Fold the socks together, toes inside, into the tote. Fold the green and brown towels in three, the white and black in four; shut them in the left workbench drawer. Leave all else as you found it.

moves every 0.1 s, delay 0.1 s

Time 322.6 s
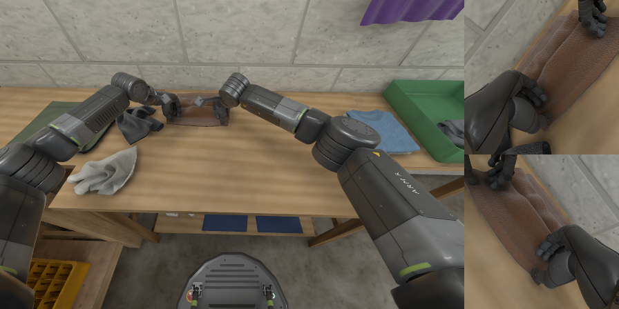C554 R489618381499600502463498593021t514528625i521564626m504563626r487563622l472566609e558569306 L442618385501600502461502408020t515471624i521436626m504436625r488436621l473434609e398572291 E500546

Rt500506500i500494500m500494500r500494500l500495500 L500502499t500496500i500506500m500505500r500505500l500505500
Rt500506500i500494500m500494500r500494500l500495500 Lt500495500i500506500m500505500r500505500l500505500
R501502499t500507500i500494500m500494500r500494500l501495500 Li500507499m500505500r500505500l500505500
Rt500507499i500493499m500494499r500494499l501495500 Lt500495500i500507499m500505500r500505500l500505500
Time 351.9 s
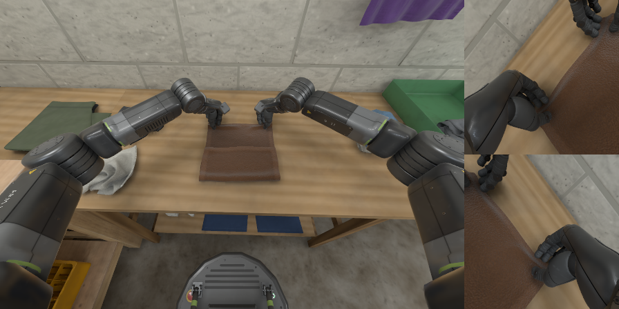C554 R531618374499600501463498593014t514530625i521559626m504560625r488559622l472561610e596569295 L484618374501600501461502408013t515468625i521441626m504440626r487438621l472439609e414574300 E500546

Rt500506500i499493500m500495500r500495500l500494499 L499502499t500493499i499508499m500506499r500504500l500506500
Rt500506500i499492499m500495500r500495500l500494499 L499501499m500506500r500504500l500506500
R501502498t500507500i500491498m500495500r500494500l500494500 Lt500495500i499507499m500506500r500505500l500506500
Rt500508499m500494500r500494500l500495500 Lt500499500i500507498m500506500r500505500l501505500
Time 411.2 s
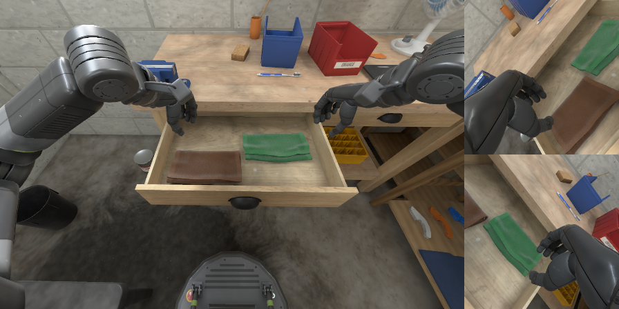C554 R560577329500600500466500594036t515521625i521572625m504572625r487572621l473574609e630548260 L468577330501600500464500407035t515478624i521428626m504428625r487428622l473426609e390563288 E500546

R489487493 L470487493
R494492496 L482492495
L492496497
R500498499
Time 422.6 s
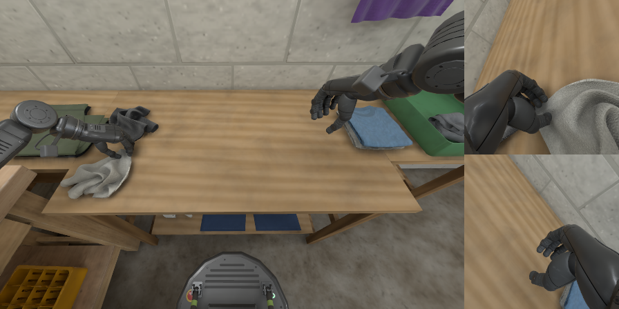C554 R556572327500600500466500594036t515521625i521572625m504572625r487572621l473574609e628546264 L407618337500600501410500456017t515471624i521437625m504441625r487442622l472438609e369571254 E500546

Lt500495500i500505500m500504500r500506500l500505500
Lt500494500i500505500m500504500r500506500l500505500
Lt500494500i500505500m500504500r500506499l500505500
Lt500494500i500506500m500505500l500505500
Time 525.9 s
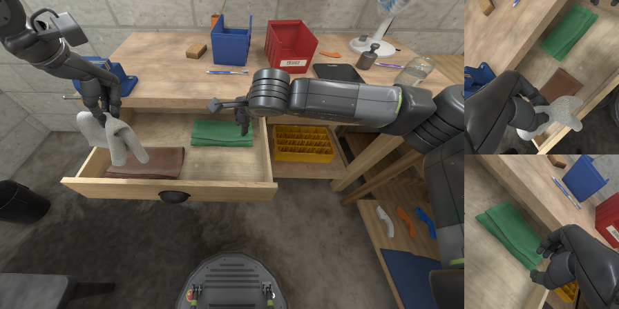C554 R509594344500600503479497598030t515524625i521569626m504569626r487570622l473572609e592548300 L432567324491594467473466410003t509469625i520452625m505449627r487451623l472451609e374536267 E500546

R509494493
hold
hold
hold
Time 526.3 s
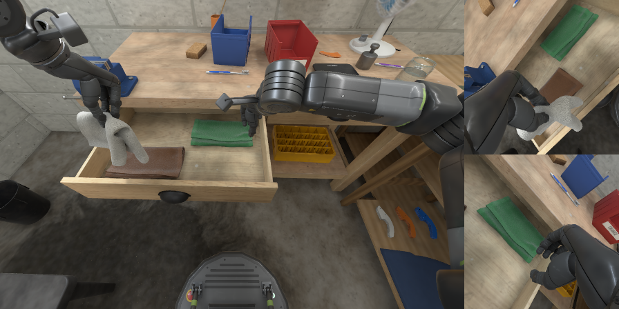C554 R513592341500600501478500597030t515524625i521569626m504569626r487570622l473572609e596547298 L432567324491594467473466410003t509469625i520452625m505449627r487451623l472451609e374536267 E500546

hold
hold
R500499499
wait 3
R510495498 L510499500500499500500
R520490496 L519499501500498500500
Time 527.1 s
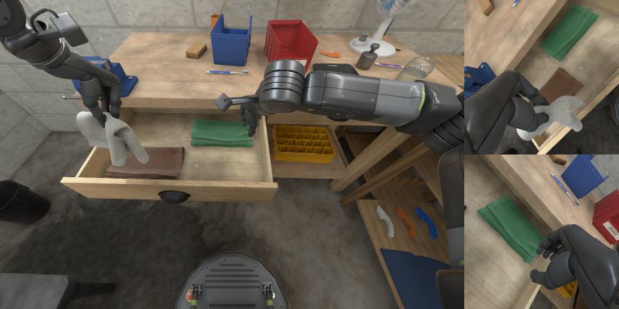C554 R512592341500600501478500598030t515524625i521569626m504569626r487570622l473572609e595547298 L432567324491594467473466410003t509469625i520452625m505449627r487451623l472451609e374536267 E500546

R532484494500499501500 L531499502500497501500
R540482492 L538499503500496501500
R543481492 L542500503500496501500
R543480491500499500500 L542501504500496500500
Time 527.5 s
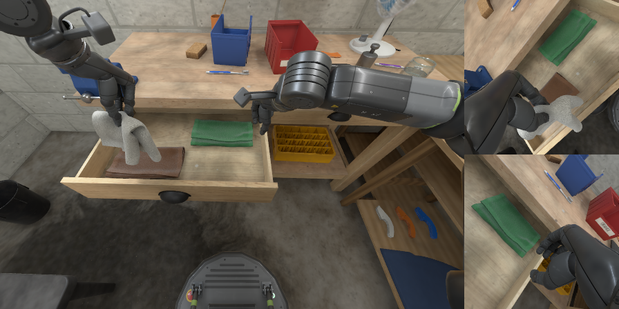C554 R522587340500600500477500597030t515524625i521569626m504569626r487570622l473572609e605545292 L441567325491594467477466409003t509469625i520452625m505449627r487451623l472451609e378534274 E500546

R541482490 L541502504500496500500e524489525
R540484490499499500500 L540502504500496500500
R538486490499499500500 L541502504500496500500
R538487490 L541503504501496500500
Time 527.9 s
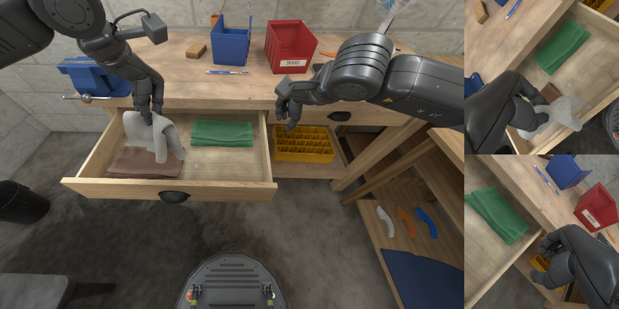C554 R538580336500600500476500597030t515524625i521569626m504569626r487570622l473572609e616544280 L457568326493594466481465408003t509469625i520452625m505449627r487451623l472451609e387531283 E500546

R538488489500499500500 L542504504501495500500
R540490488500498500500 L543505504500495499500
R541490487 L546507505500494499500
R542491485 L548510505500494500500e542496523
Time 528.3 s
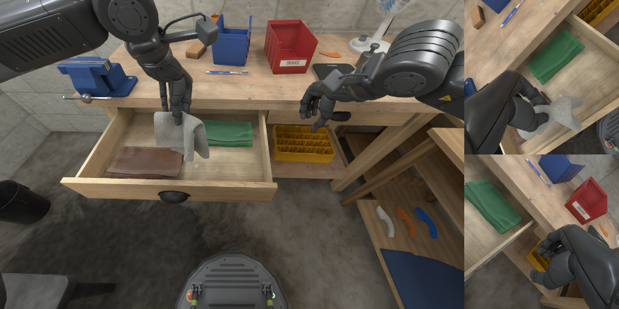C554 R553576332499600500474500597030t515524625i521569626m504569626r487570622l473572609e626544268 L473570328495594466487466407003t509469625i520453625m505449627r487451623l472451609e399529293 E500546

R542492484500499499500 L549513505500494500500e543497521
R542492484 L548515506501494500500e544499519
R537493485500499500500 L544518505501494500500e541502516
R531494487500499500500 L539520504500494500500
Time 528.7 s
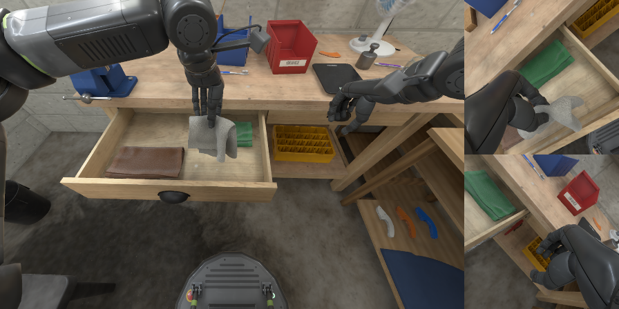C554 R569574327500600500473500596030t515524625i521569626m504569626r487570622l473572609e632545252 L492575331497594466494465406003t509469625i520453625m505449627r487451623l472451609e415528301 E500546

R522495490 L530521503500494499500
R514496493500499500500 L521523502500495499500
R506498496 L513528500500496499500
L508532500499498500500
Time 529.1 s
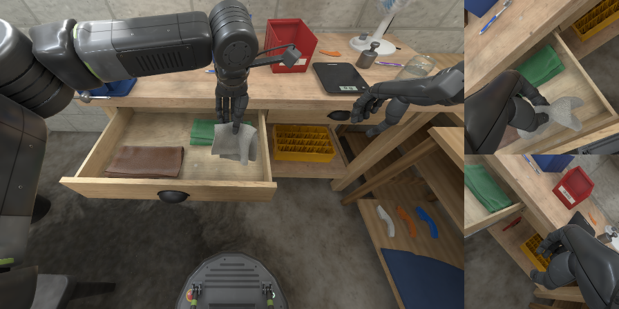C554 R579571323499600500472500596030t515524625i521569626m504569626r487570622l473572609e635546242 L505583332500594465501465406003t508469625i520453625m505449627r487451623l472451609e427530305 E500546

L505539499498498500500
L504543499
L502539499499499500500e505519503
L501528499
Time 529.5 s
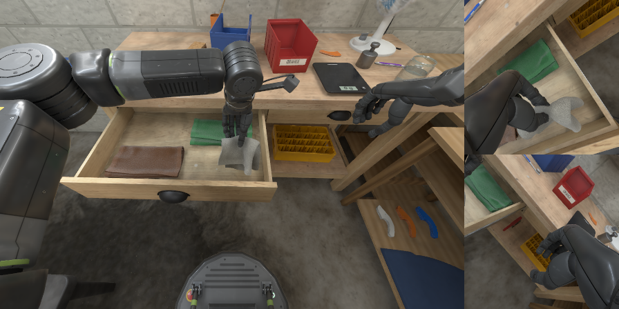C554 R579571322499600500471500596030t515524625i521569626m504569626r487570622l473572609e635547242 L508597332501593463503463407003t508469625i520453625m505449627r487451623l472451609e430539307 E500546

L499514499
hold
hold
L499498500
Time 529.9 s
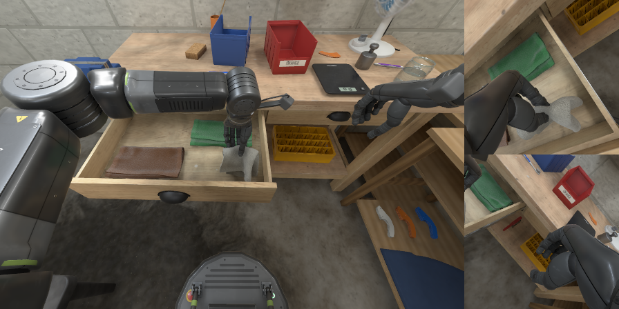C554 R579572323499600500471500596030t515524625i521569626m504569626r487570622l473572609e635547242 L508606332501593463503463407003t508469625i520453625m505449627r487451623l472451609e431543308 E500546

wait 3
R498498499 L498498499
L497498499
R498498499
hold
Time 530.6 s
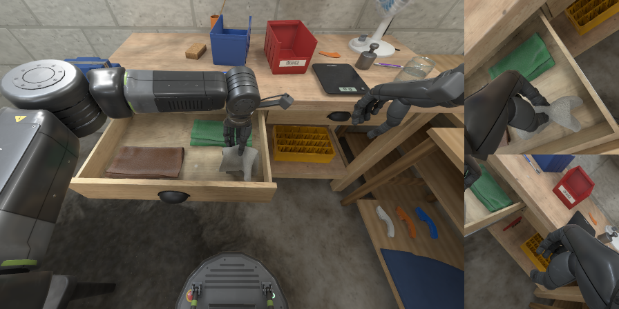C554 R579572323499600500471500596030t515524625i521569626m504569626r487570622l473572609e635547242 L508606332501593463503463407003t508469625i520453625m505449627r487451623l472451609e431543308 E500546

hold
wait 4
L499500500497500499500
L500502500493500499500
L500504502490499499500
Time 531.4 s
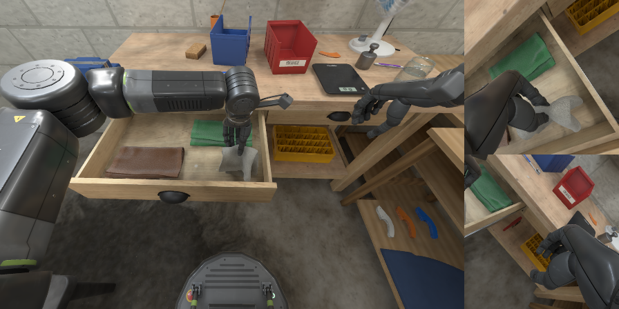C554 R579572323499600500471500596030t515524625i521569626m504569626r487570622l473572609e635547242 L508606332501593462503462407003t508469625i520453625m505449627r487451623l472451609e431543308 E500546

L500506503488499499500
L499508504488500499500t510466486
L499510505488500499500
L499512505490500500500
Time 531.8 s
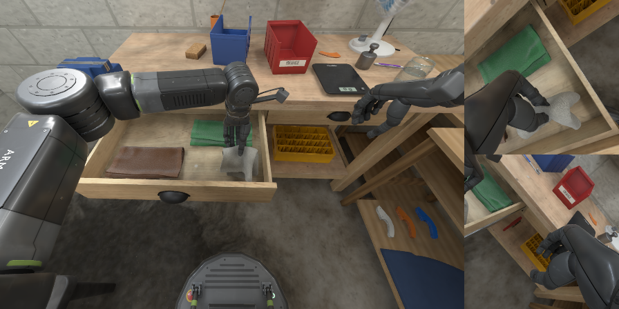C554 R579572323499600500471500596030t515524625i521569626m504569626r487570622l473572609e635547242 L508608333502586449503449414003t508470625i520453624m505450626r487451623l472451609e433547308 E500546

L500513507493500500500i499515493
L499515507495500500500
L499516508495500499500
L499516509
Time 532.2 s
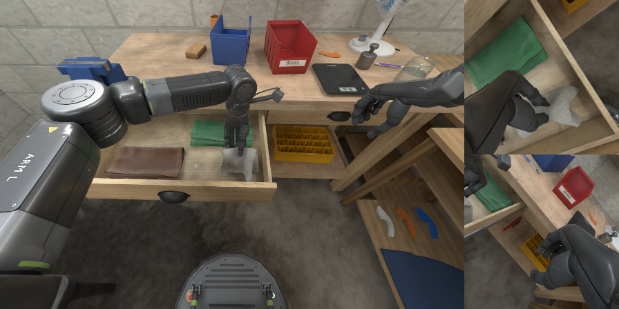C554 R579572323499600500471500596030t515524625i521569626m504569626r487570622l473572609e635547242 L508613335502580440503440420003t509470625i520454624m505450626r487451623l472451609e436551309 E500546

L499515510498500500500
L500514509t509465486
L500514509
L499514510
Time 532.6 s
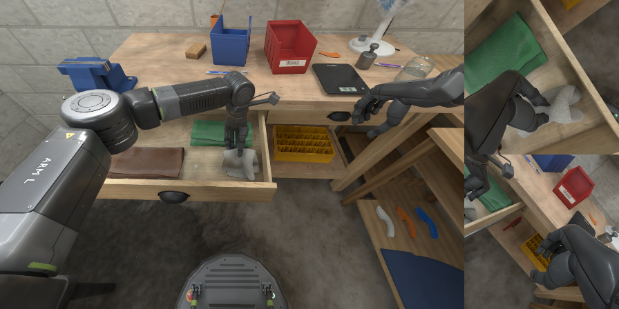C554 R579572323499600500471500596030t515524625i521569626m504569626r487570622l473572609e635547242 L508619339502577437502437423003t509470625i521454624m505450626r487451623l472451609e440556309 E500546

L499514510
L499513509503499500500e507503500
L499512508505500500500
L499510507506500500500
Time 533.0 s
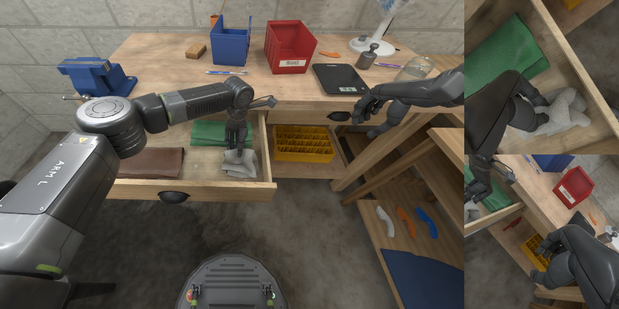C554 R579572323499600500471500596030t515524625i521569626m504569626r487570622l473572609e635547242 L508625343502578437502437422003t509470625i521454624m505450626r487451623l472451609e443559308 E500546

L499507505504500500500
hold
L500500500501500500500
hold
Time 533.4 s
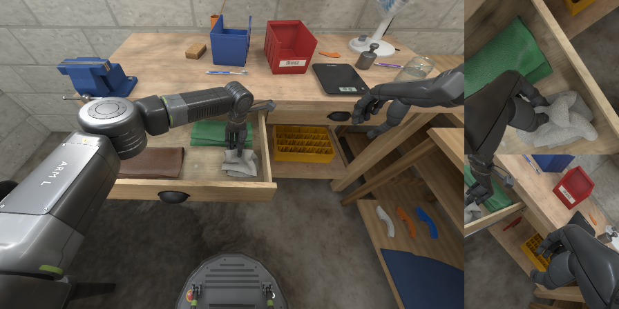C554 R579572323499600500471500596030t515524625i521569626m504569626r487570622l473572609e635547242 L508628346502581442503442419003t509470625i521454624m505450626r487451623l472451609e443559308 E500546

hold
L499499499
L498498500
L498496501498500500500
L498493503497500500500
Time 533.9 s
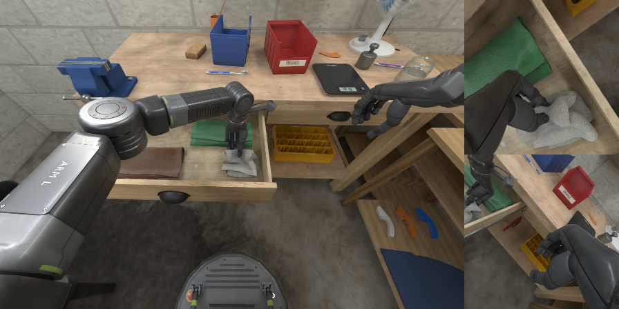C554 R579572323499600500471500596030t515524625i521569626m504569626r487570622l473572609e635547242 L508628346502582442502442418003t509470625i521454624m505450626r487451623l472451609e443559308 E500546

L498492504496500500500
L498493506495500500500
L498495507495500500500
L499497508494500499500
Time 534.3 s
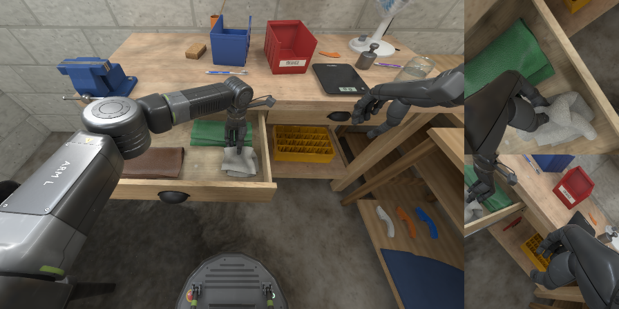C554 R579572323499600500471500596030t515524625i521569626m504569626r487570622l473572609e635547242 L507626348502579438502438421003t509470625i521454624m505450626r487451623l472451609e446559308 E500546

L498499508494500499500
L498500507495500500500
L498500506496500500500
L499500504
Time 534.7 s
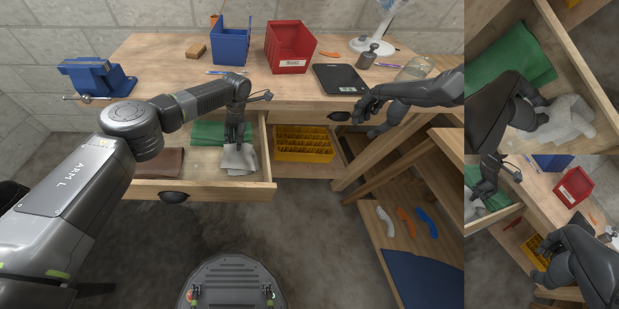C554 R579572323499600500471500596030t515524625i521569626m504569626r487570622l473572609e635547242 L507626351502574432502432427003t509470625i521454624m505450626r487451623l472451609e453560308 E500546

hold
hold
hold
L499499499503499500500t509465487i498513494r500502499l500499500
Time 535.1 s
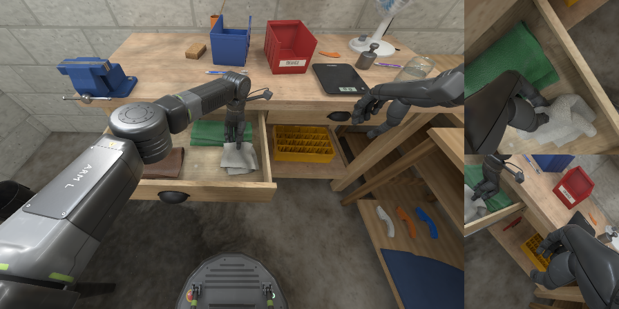C554 R579572323499600500471500596030t515524625i521569626m504569626r487570622l473572609e635547242 L507626352502572431502431428003t509470625i521454624m505450626r487451623l472451609e456561307 E500546

L499498498507499501500t508476492i500504498m499502497r500495500l498493501
L499498498509500501500t507497498i500483503m498486499r500486500l498483502
L499498498510500500500t506512500i501470503m499473501r499477501l499476501
L499499498510500500500t507514500i500470501m499478500r500476500l502477499
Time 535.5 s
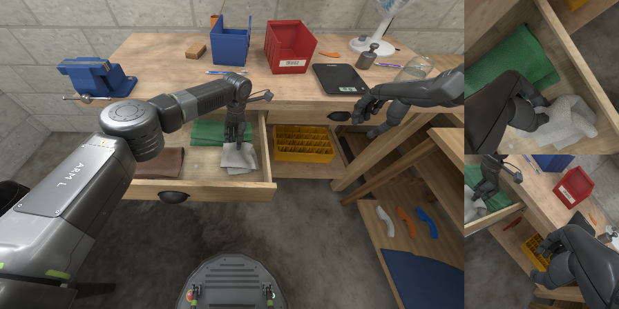C554 R579572323499600500471500596030t515524625i521569626m504569626r487570622l473572609e635547242 L507626352502577436503436423006t509470625i522452625m505446626r487446623l470445610e451560308 E500546

L499498497510500500500t504515500i499478497m500485499r501486499
L499498498509500501500t501506499i499492497m500496498r501493498e488492501
L499498498509500500500t499501500i499499499
L499498498510500500500l500499500
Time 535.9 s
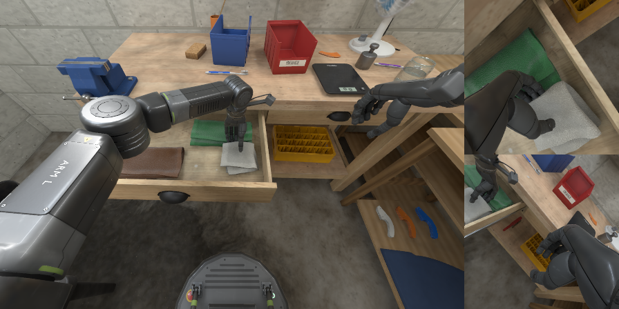C554 R579572323499600500471500596030t515524625i521569626m504569626r487570622l473572609e635547242 L507626352502585447503447415046t516484624i521422625m504423625r487424622l472422609e445558309 E500546

L499498498510500500500
L499498499510500501500
L499497499510500500500
L499497499510500500500
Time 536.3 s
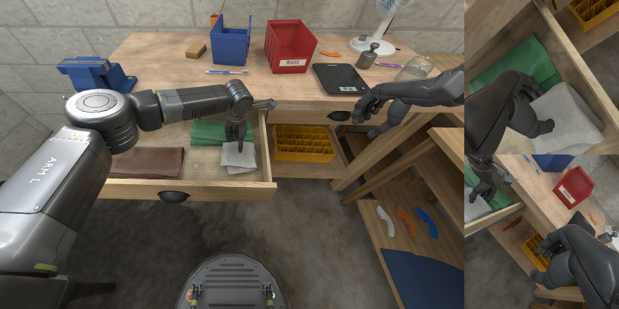C554 R579572323499600500471500596030t515524625i521569626m504569626r487570622l473572609e635547242 L507626352501591458503458409045t515483625i521424625m504424625r487423621l472421609e440555309 E500546

L499497499509500500500
L500498499509500501500
L500498499509500501500e498493500
L499498499507500500500
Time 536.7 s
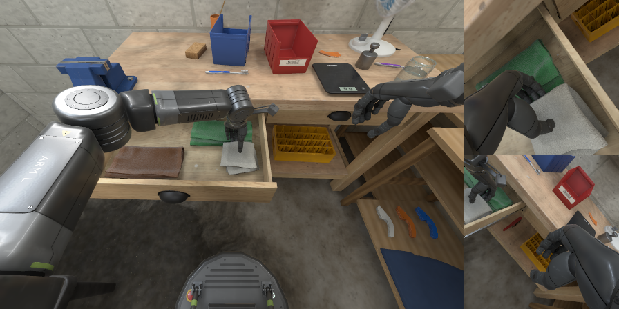C554 R579572323499600500471500596030t515524625i521569626m504569626r487570622l473572609e635547242 L507625352501595470503470405045t515483625i521424625m504424625r487423621l472421609e437554309 E500546

hold
hold
hold
L500493500501500500500
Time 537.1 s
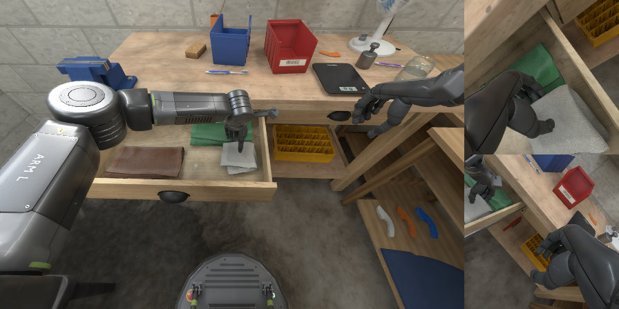C554 R579572323499600500471500596030t515524625i521569626m504569626r487570622l473572609e635547242 L507625352501597476503476403045t515483625i521424625m504424625r487423621l472421609e437552309 E500546

L500486501504501500500
L500477502507501500500
L499473502508502500500
L498473500507503500500
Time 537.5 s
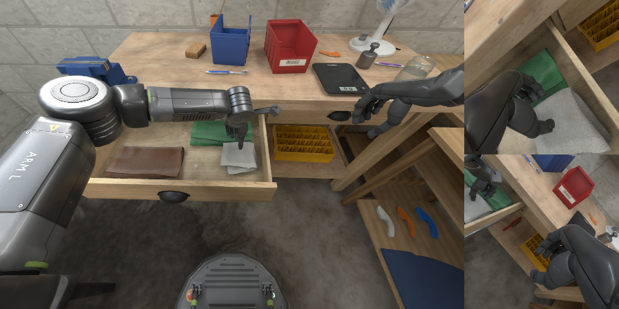C554 R579572323499600500471500596030t515524625i521569626m504569626r487570622l473572609e635547242 L507620353500598482502482402045t515483625i521424625m504424625r487423621l472421609e436550309 E500546

L495475499506504500500e491483498
L490477498504504500500
L486476498504505500500
L481478496503505499500
